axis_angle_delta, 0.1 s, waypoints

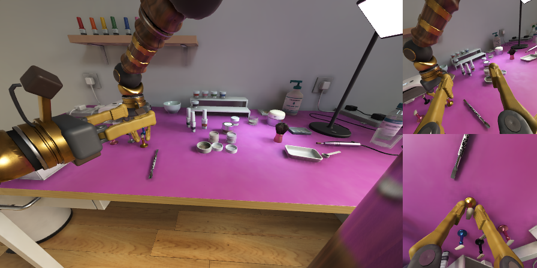R 622 -192 39, 0 0 -100, 41 91 0, 18. L 455 -137 183, 31 -95 0, -95 -31 0, 76. Camera 157 -61 283, 65 -60 -47, -67 -74 1

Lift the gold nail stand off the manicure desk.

right position: 0.0 -0.1 0.0; rotation: 0.45 0.48 0.75 0.5; gripper: 0.8
left position: 0.0 0.0 0.1; rotation: -0.19 0.15 0.97 0.6
